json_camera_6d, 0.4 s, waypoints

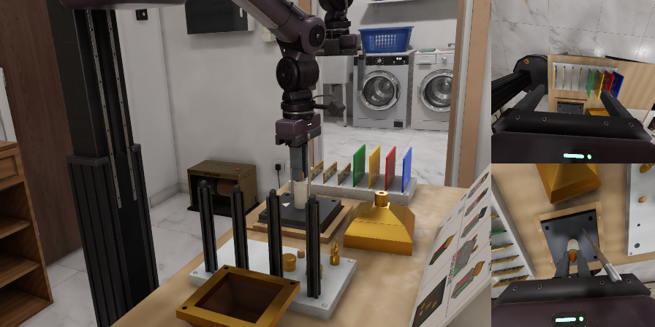R 114 21 918, 6 96 29, -58 27 -77, 13. L 226 -196 1094, 6 95 29, 88 9 -47, 110. Base. Camera 376, -6 -95 -29
{"right": {"position": [0.114, 0.021, 0.918], "rotation": [0.815, 0.119, -0.567, -0.576, 0.268, -0.772], "gripper": 0.013}, "left": {"position": [0.226, -0.196, 1.094], "rotation": [0.472, -0.285, 0.834, 0.880, 0.086, -0.468], "gripper": 0.110}, "base": [0.000, 0.000, 0.000]}

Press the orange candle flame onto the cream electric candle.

{"right": {"position": [0.115, 0.035, 0.923], "rotation": [0.815, 0.122, -0.566, -0.576, 0.270, -0.771], "gripper": 0.000}, "left": {"position": [0.229, -0.195, 1.093], "rotation": [0.472, -0.284, 0.835, 0.880, 0.089, -0.467], "gripper": 0.110}, "base": [0.000, 0.000, 0.000]}
